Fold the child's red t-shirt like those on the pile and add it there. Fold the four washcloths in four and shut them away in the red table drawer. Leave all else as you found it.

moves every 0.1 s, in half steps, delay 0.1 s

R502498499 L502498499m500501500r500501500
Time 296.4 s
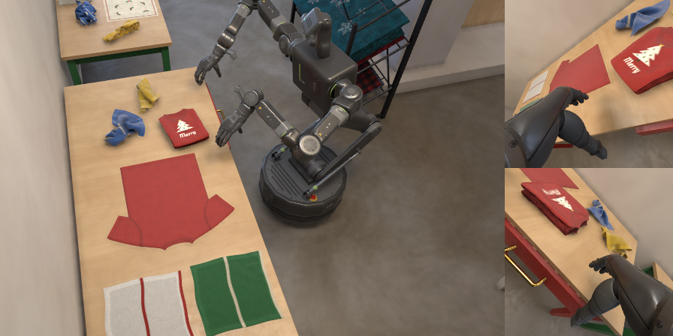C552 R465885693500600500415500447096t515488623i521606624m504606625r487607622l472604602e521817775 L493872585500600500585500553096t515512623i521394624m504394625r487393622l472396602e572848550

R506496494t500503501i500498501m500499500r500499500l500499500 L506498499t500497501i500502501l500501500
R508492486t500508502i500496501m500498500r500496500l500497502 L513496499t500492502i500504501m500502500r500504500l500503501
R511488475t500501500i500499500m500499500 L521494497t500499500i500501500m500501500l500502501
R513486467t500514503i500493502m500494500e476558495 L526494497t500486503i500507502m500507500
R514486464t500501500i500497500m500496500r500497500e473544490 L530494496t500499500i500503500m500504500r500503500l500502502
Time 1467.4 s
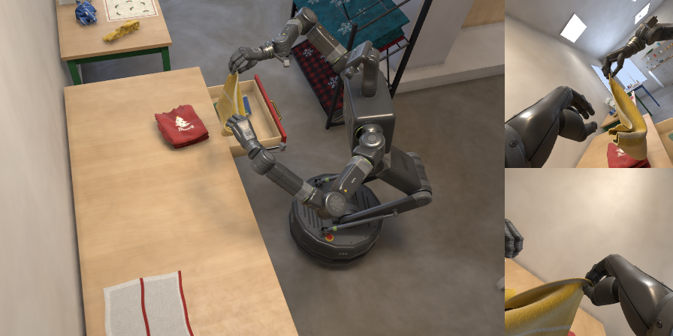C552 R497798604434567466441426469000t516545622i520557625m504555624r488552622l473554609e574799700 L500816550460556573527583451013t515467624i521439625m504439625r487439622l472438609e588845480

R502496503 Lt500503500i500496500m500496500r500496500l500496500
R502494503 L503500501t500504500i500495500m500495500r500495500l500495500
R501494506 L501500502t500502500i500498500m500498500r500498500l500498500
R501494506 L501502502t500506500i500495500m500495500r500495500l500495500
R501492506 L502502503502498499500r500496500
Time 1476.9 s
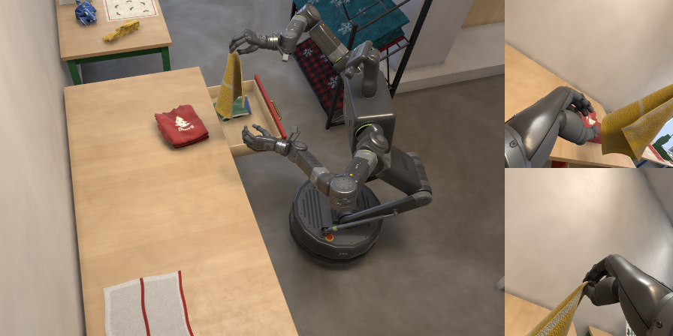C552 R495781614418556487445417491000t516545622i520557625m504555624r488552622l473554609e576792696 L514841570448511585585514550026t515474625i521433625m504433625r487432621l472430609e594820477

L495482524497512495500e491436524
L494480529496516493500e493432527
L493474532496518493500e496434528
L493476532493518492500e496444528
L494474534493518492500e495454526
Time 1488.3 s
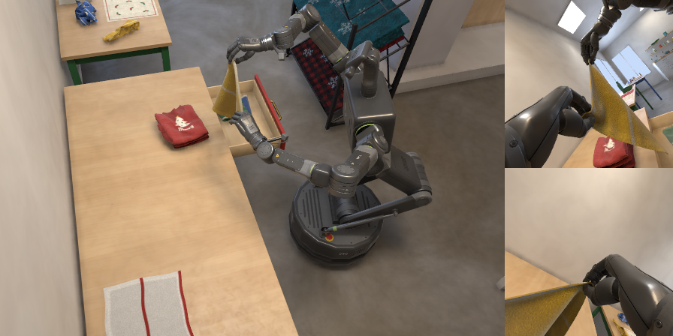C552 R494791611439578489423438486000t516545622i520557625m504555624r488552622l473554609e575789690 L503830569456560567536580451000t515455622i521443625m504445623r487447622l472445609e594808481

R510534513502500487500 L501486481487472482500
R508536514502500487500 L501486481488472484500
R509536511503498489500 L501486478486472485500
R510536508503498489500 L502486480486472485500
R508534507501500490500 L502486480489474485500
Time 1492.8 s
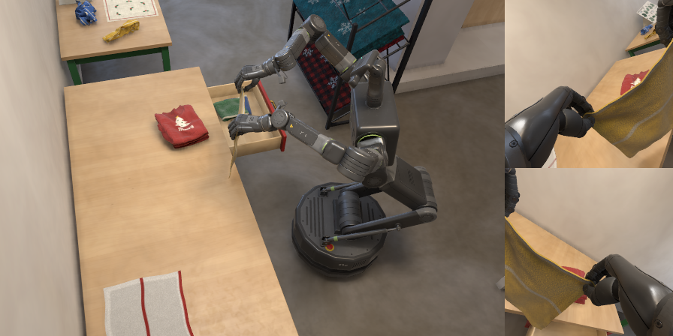C552 R506823604463593497408463492000t516545622i520557625m504555624r488552622l473554609e584796677 L500823544464593511588537472000t515455622i521443625m504445623r487447622l472445609e595783475

B492558458
B491561455
B491565453
B491567451
B490569450
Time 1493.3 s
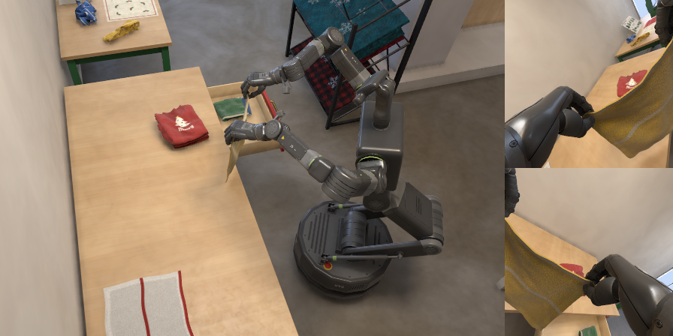C552 R512823595463593503408463508000t515545622i520557625m504555624r488552622l473554609e602796654 L497823537466593516583537458000t515455622i521443625m504445623r487447622l472445609e578783453

B490569449
B490569450
B491567451
B491565453
B491562455
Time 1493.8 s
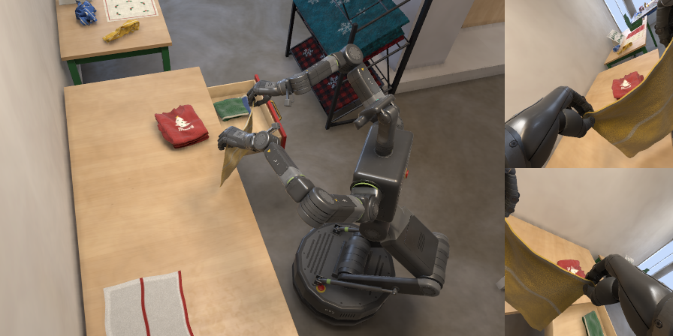C552 R517823585464593509410463523000t515545622i520557625m504555624r488552622l473554609e614796631 L492823530470593522574538445000t515455622i521443625m504445623r487447622l472445609e561783436

B491558458
B492553461
B493547465
B493542470
B494536474
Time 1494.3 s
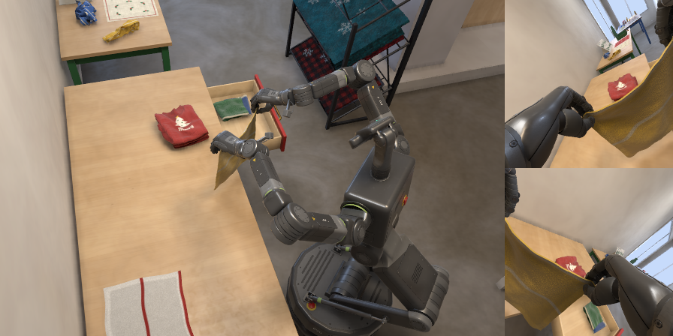C552 R520823575466593515414463536000t515545622i520557625m504555624r488552622l473554609e623796607 L487823525473593526566537435000t515455622i521443625m504445623r487447622l472445609e541783422

B495529479
B497521484
B498513490
hold
hold
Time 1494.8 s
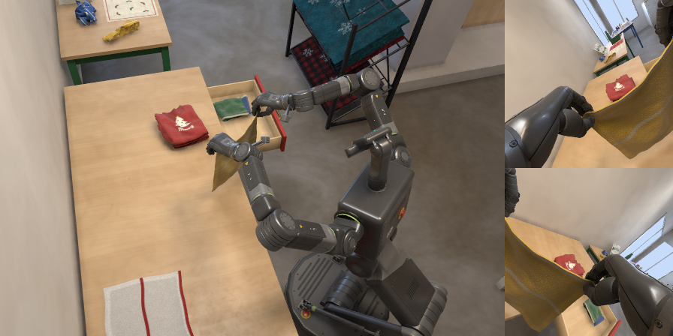C552 R521823571467593517417463541000t515545622i520557625m504555624r488552622l473554609e626796595 L485823523475593528562537431000t515455622i521443625m504445623r487447622l472445609e531783416

hold
hold
hold
hold
R503498501
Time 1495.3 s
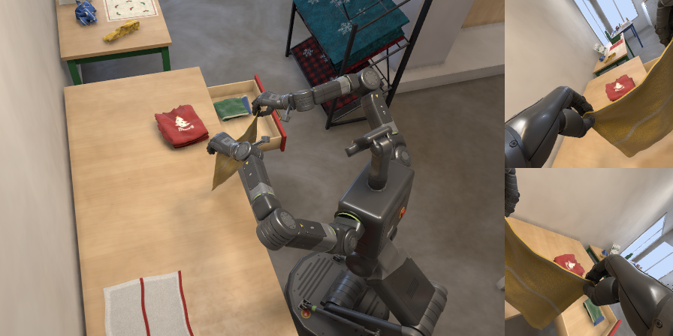C552 R521823572467593517417463541000t515545622i520557625m504555624r488552622l473554609e626796594 L485823523475593528562537431000t515455622i521443625m504445623r487447622l472445609e531783416

hold
hold
hold
hold
hold
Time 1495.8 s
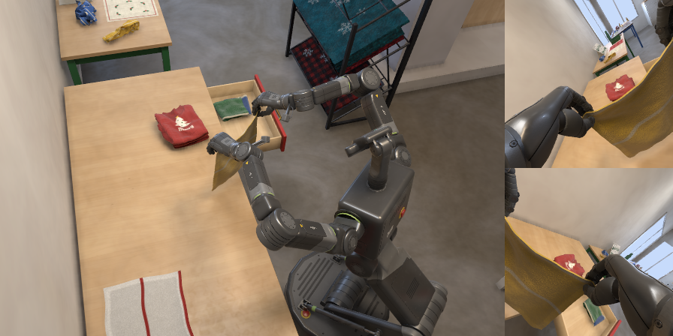C552 R521823572467593517417463541000t515545622i520557625m504555624r488552622l473554609e626796595 L485823523475593528562537431000t515455622i521443625m504445623r487447622l472445609e531783416

R489498493499504498500 L484498500500502500500e485516502
R476500486498508497500 L461498500497506499500e468536505
R455502475495514496500 L432502498496510498500e450560510
R444504468495518496500 L414504495496512498500e446572515
R444504463495520496500 L410506492496512498500
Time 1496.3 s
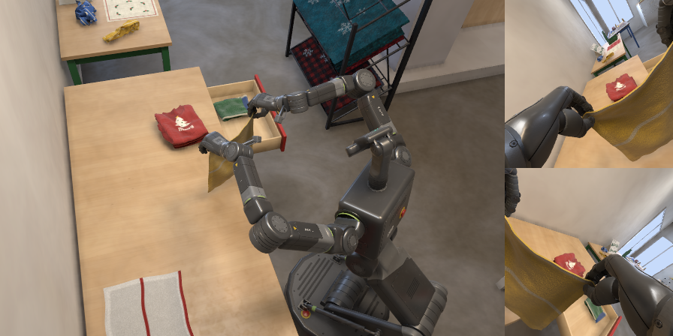C552 R513824568470594517420466549000t515545622i520557625m504555624r488552622l473554609e616795588 L473824523478594527558535426000t515455622i521443625m504445623r487447622l472445609e523793417

R448504463496520493500 L416506491496514498500
R456502463494520494500 L426502492496514498500
R462504462494520494500 L434504490496514498500
R466508462495520496500 L439506491495514499500
R470508460495520496500e447500434 L446508490495514499500
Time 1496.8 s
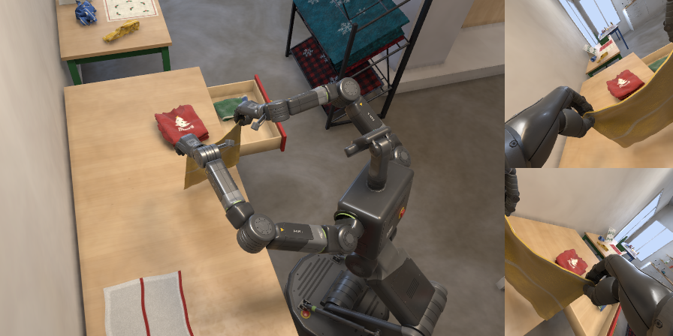C552 R502826559479596517427473563000t515545622i520557625m504556624r488552622l473554609e600794573 L454826521484595526550530419000t515455622i521443625m504445623r487447622l472445609e516803425

R475508461494520494500m501497499 L453508491495514499500
R482506462494520494500e453512439 L462508490496514498500
R490510464496520493500e456526449 L470508492495514499500
R496512465497520495500 L478508494495512499500
R501512467495518496500 L486510496495512499500
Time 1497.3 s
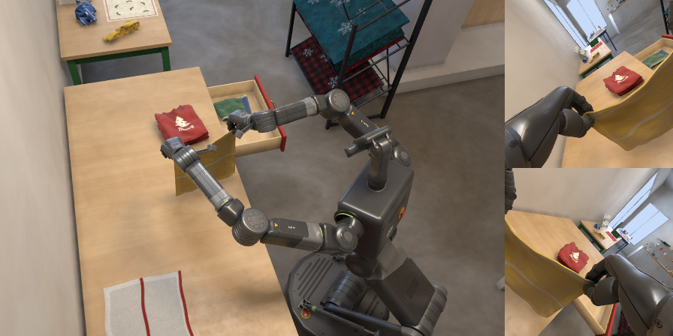C552 R497829549487598516438479576000t515545622i521557625m505556624r488552622l473554609e590797560 L445829519489597523541526412000t515455622i521443625m504445623r487447622l472445609e513808434

R506508466495516496500 L495510496496510498500
R514510464494510494500 L506510487496506498500
R521512460495504496500 L515510475495502499500
R526514457495500496500 L524512458495500499500
R528516453495500496500 L531514450495500499500
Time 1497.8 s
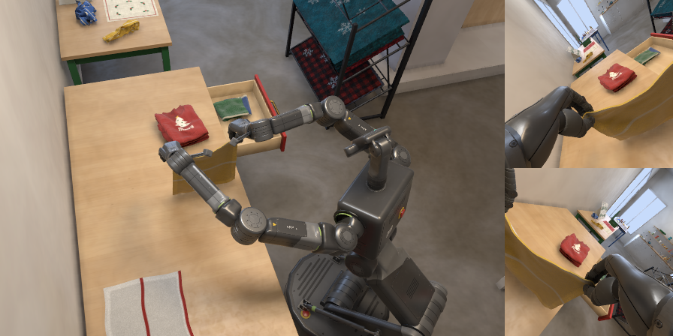C552 R500832540492599512443485581000t515545622i521557625m505556624r488552622l473554609e587798554 L446833514492598520537521410000t515455622i521443625m504445623r487447622l472445609e512809431

R528516453495500496500 L533516446495500499500e510502434
R528518453494500497500 L531518445494500497500e513502439
R528520456 L529518451494500497500
R527522459495500496500 L528520456494500497500
R525524460495500496500 L525524460494500497500
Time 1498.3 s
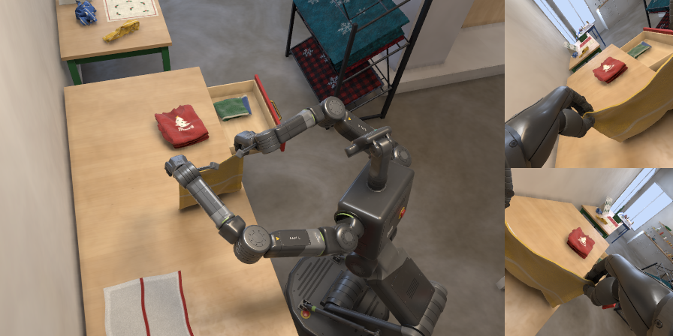C552 R506837529494599509443489582000t515545622i521557625m505556624r488552622l473554609e587798554 L452837502493599516537517409000t515455622i521443625m504445623r487447622l472445609e514810418

R523524461494500497500 L523526461494500497500
R523526461494500497500e494506490 L523526461494502497500
R523528461 L523528461494502497500
R522530462496500498500 L522528462494500497500
R522530462495500496500 L523528464495500499500e511508468
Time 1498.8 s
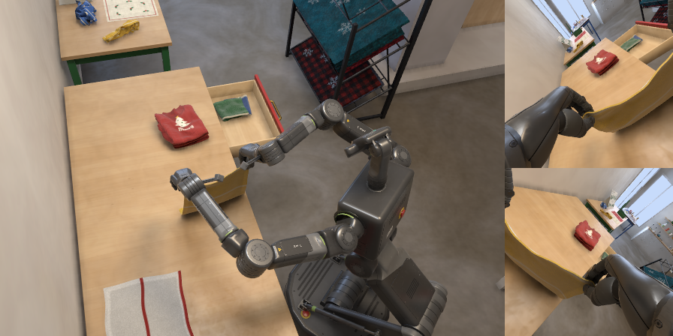C552 R511845518497600505443494582000t515545622i521557625m505556624r488552622l473554609e585801551 L457845491496599510537511408000t515455622i521443625m504445623r487447622l472445609e517814407

R521530465495500496500 L524528465495500499500
R522532466495500496500 L522530466495500499500
R522532466496500498500 L519532466495500499500
R521534465496500498500 L519534466495500499500
R519534466496500498500 L519534466496500498500
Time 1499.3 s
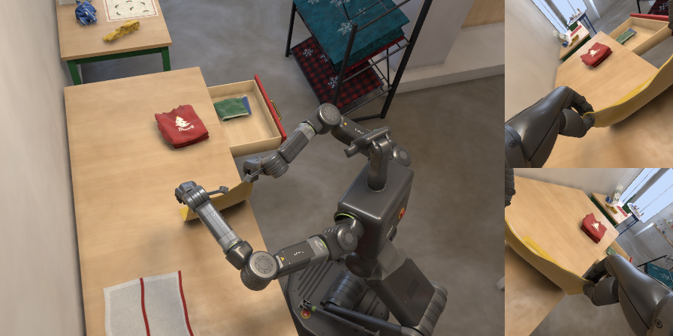C552 R516852510500600501443499582000t515545622i521557625m505556624r488552622l473554609e583804550 L462853483497600506538507408000t515455622i521443625m504445623r487447622l472445609e520817400

R519536468496500498500 L520534467496500498500
R519536468496500498500e491514484 L520536467496500498500
R519538468496500498500 L521536469495500499500
R521538469496500498500 L520538470495500499500
R520538470496500498500 L520538470495500499500
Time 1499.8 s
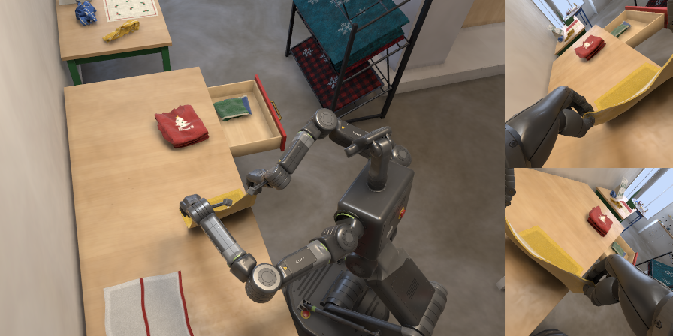C552 R520862502502600498443503582000t515545622i521557625m505556624r488552622l473554609e581807547 L466862475499600502538503407000t515455622i521443625m504445623r487447622l472445609e523822393

R515532478496500498500 L515532475
R512524484 L511522482497500499500
R508512490 L507510492
L506502499
L504498500
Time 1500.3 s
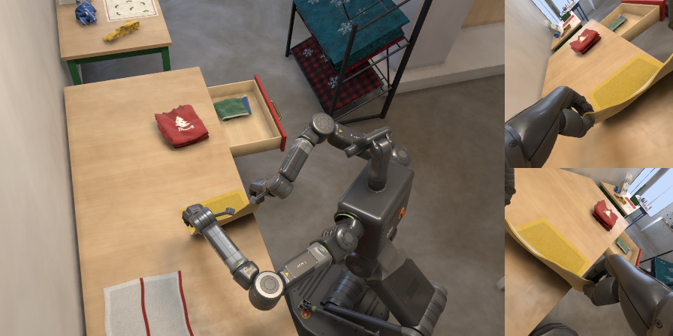C552 R522868497503600496443505582000t515545622i521557625m505556624r488552622l473554609e579812545 L468868470500600500538500407000t515455622i521443625m504445623r487447622l472445609e526825388

hold
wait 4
R500500507497500499500 L498500508497500499500
R496504516496500498500 L494502517496500498500
R488508528494502497500 L488508528494502497500
R482512533493502495500 L485510534491502496500
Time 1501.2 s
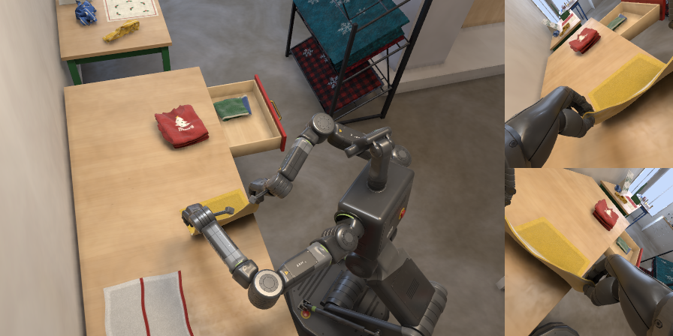C552 R522869498504600495443506582000t515545622i521557625m505556624r488552622l473554609e579812546 L468869471501600499538499407000t515455622i521443625m504445623r487447622l472445609e525825390

R481514534491504496500 L482512536489502497500e472476551
R482516533493504495500 L482514536489502497500
R485516534493504495500 L482516533489502497500
R487516533492502493500 L484518532489502497500
R484518532490502494500 L482518533489502497500
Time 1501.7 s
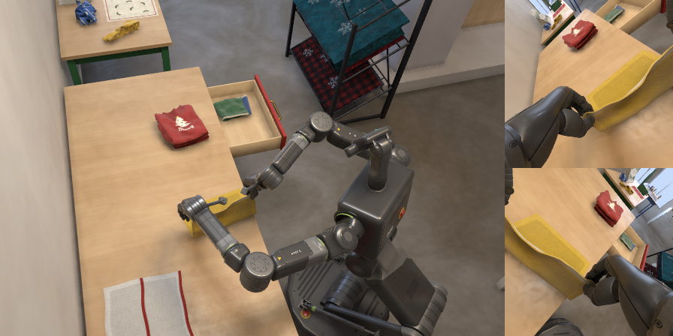C552 R517873506508599488446514583000t515545622i521557625m505556624r488552622l473554609e579816551 L463873479504599490536489407000t515455622i521443625m504445623r487447622l472445609e518820402

R484518532491502496500 L483516535491502496500
R485520530493502495500 L485518534491502496500
R485520530494502497500 L486520531492500498500
R487522529494502497500e497534511 L485520530492500498500
R488522530494502497500e497536511 L485522530492498498500
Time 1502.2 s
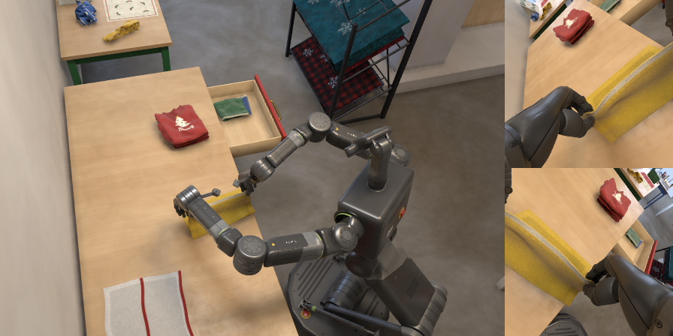C552 R512879514513597480448523582000t515545622i521557625m505555624r488552622l473554609e579823556 L458879488507598481534480408000t515455622i521443625m504445623r487447622l472445609e512820418

R487524529494502497500 L486522531493500500500
R487524529494500497500 L486524531493500500500
R487526526494500497500 L487524529495500499500
R487526526494500497500 L487526529494498497500e492512558
R486526527494502497500 L487526526494498497500
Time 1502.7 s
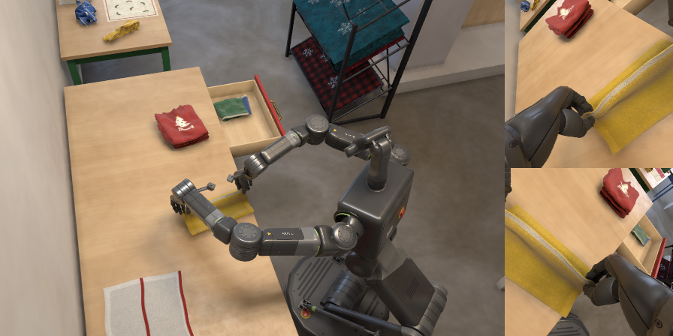C552 R508885521516595475450530581000t515545622i521557625m505555624r488552622l473554609e579830559 L454885495510596475534474410000t515455622i521443625m504445623r487447622l472445609e509822431

R488528528494502497500 L487528526492500498500
R489532525494502497500 L487530526493500500500
R491530524494500497500 L488530528493500500500
R491524519 L492524521495498499500
R495516515497500499500 L495518515
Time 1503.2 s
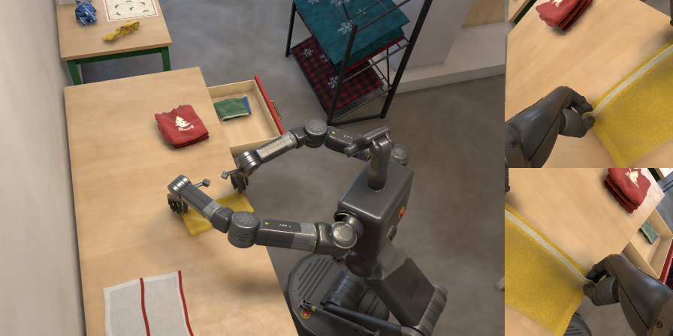C552 R505892526519594470451535580000t515545622i521557625m505555624r488552622l473554609e579834559 L450892500512595470534468412000t515455622i521443625m504445623r487447622l472445609e508826442

R500510507 L500506507498500501500
hold
R503498501500500500500 L503496501
hold
hold
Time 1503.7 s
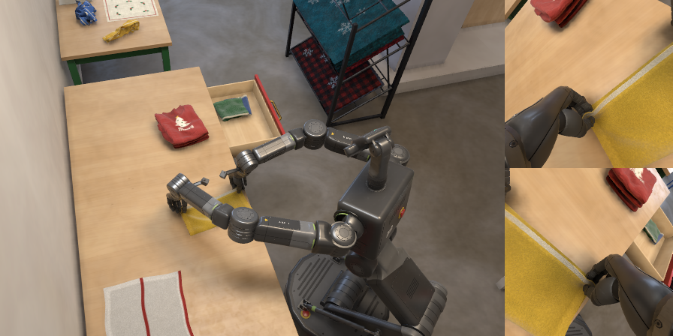C552 R504895528519593469452537579000t515545622i521557625m505555624r488552622l473554609e579836559 L449895502512594468534466412000t515455622i521443625m504445623r487447622l472445609e508828446

hold
hold
R501496502t502511495m500497499 L503496501t502488495i499511496m500501500
R500496504t501503499i500495498m499500500r500503500l500503500 L502494503t501497499i499505498m500499501r500497500l500497500
R500494507t500493502i500501500m500503501r500507500l500506500 L501494506t500507502i499500500m500496502r500494500l500493500
R500494507t500489502i500503500m500504501r500507500 L501494506t500511502i500498500m500495502r500493500l500493500
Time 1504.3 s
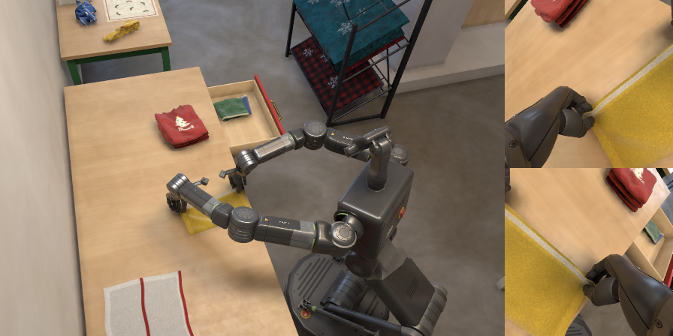C552 R504895529519593469452537579000t515543622i521557625m504556624r488555622l473557609e579836559 L449895503512594468534466412000t514456622i521442625m504444624r487445622l472442609e508829448

R500492507t500485502i500506500m500508501r500508500l500507500 L500494504t501515502i500495500m500493501r500492500l500492500
R500492504t500492501i500503500m500503500r500503500l500504500 L500492504t500508501i500497500m500498500r500497500l500498500
R500492504t500493500i500506500m500506500r500506500l500507500 L501492506t500507500i500494500m500495500r500494500l500494500
R501492506t500498500i500503500m500502500r500503500l500504500 L502492508t500502500i500498500m500498500r500498500l500497500
R501492506t500495500i500506500m500505500r500506500l500506500 L501492506t500505500i500494500m500494500r500494500l500494500
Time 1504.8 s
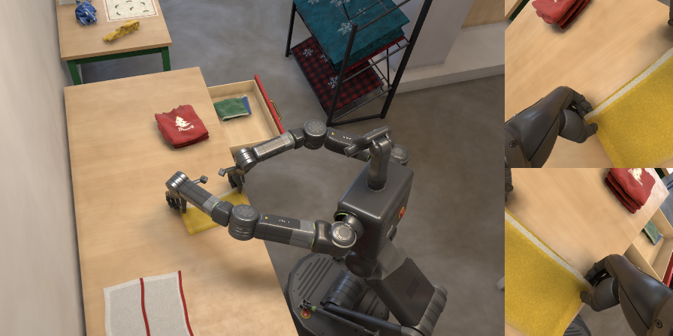C552 R503894530519593469452537579019t515530624i521563625m504563625r488564622l473565609e579835559 L448894504512594468534466412018t515470624i521437625m504437625r487436622l472434609e509829449

R501490509t500497500i500503500r500503500 L500490507t500502500i500498500m500497500r500498500l500498500
R500490507t500495500i500505500m500505500r500505500l500505500 L500488507t500505500i500495500m500495500r500495500l500495500
R500488507t500497500i500502500r500503500l500503500 L500486507t500502500i500498500m500498500r500498500l500498500
R501486506t500495500i500505500m500505500r500505500l500505500 L503486505t500506500i500494500m500495500r500494500l500495500
R502482503t500497500i500503500m500503500r500503500l500503500 L502482503t500503500i500498500m500498500r500498500l500498500
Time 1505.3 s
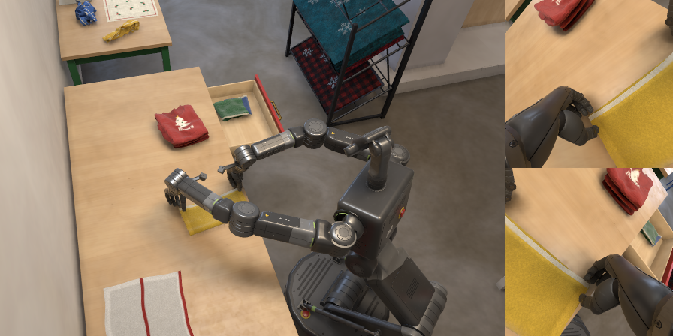C552 R502892532519593469452537579030t515524624i521569625m504569625r488570622l473572609e579835559 L447892506512594468534466412028t515475624i521432625m504431625r487431622l472429609e509829453

R503474501506500503500t500497500i500503500m500503500r500503500l500503500 L504472500506498503500t500504500i500496500m500496500r500496500l500496500
R504462495512498509500t500497500i500502500m500502500r500502500l500502500 L504462495512494505500
R508448490516496512500e502460499 L506448490516492507500t500502500l500497500e495466447
R510440489518496511500i500502500m500502500r500502500l500502500 L508440490516492507500t500502500i500498500m500498500r500498500e499464450
R508438490518496511500r500501500 L509436492516494507500e503466450
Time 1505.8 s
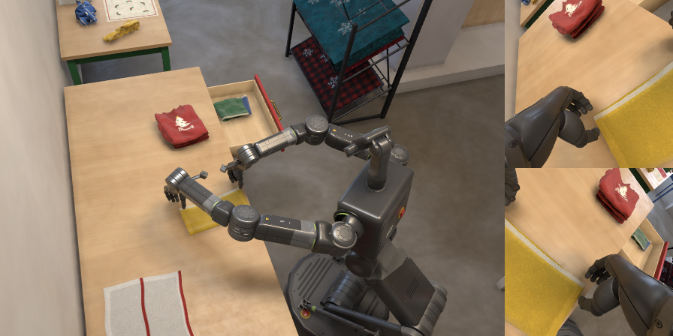C552 R503884531515596477449528581038t515520624i521573625m504573625r488574622l473576609e580830559 L447884505510597476538474411037t515479624i521427625m504427625r487426622l472424609e509825446

R508442493516496512500 L510442489516492507500
R508450498513488511500 L509446488514488508500
R510456506512480512500 L515450489515484510500
R513460514512474512500 L523452489516480512500
R517460520510474513500 L531454489516480512500
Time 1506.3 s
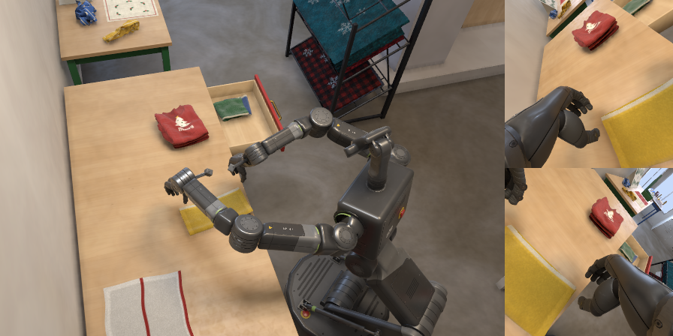C552 R504871532506599491437511577040t515520624i521575625m504575625r488575622l473577609e583819563 L450870503504600491550490414040t515480624i521426625m504426625r487425622l472424609e511815428

R521464527509474511500 L538456489514480513500
R523466535509474511500 L543458491513480511500
R526468545509474511500e542478556 L552460490515480510500
R528470548510474513500 L557462490515480510500e524492438
R532470555512474512500 L561462490516480512500
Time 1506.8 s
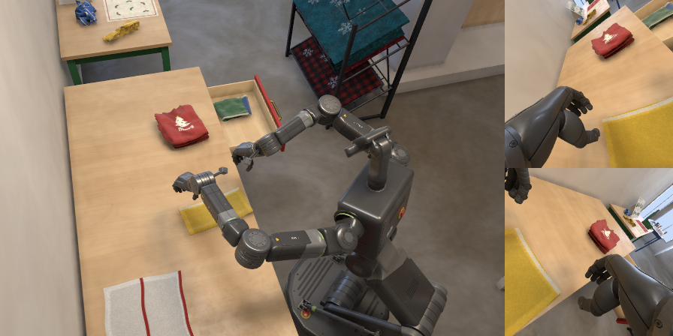C552 R508863540498600499422499563040t515520624i521575625m504575625r488575622l473577609e590815574 L459861501495600502563505422040t515480624i521426625m504426625r487425622l472424609e515811415

R534476559511474510500 L563464489516480512500
R536478565509474511500 L567466488515480510500
R535482563509476511500 L568470490512482509500
R523488544507484508500 L548480495508488507500
R511494519 L521490497
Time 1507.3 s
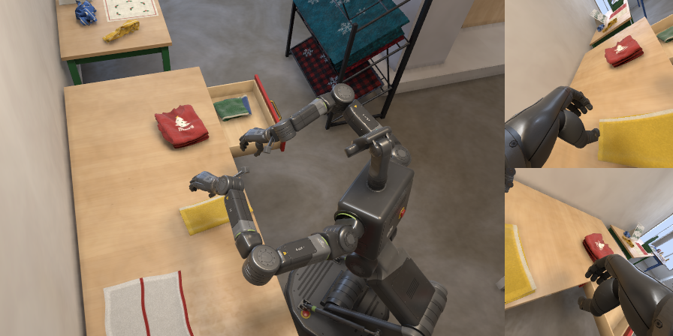C552 R516858555488599506411487544040t515520624i521575625m504575625r488575622l473577609e605814590 L474853499485598513573520435040t515480624i521426625m504426625r487425622l472424609e521811402

hold
hold
hold
B500499502
B500495510
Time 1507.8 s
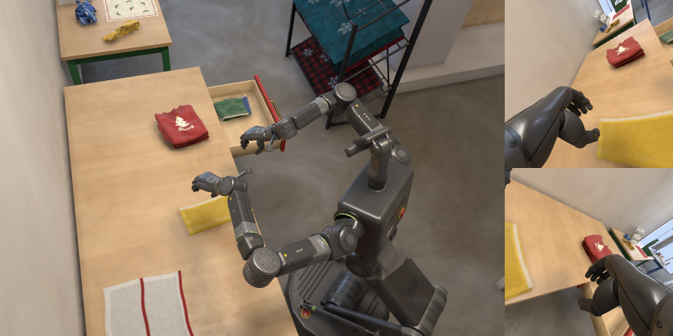C552 R516858555487599506411486543040t515520624i521575625m504575625r488575622l473577609e607814592 L475853499484598514574521436040t515480624i521426625m504426625r487425622l472424609e522811400

B501490522
L504496502 B501484534
B501479544
B502475553
B503471561
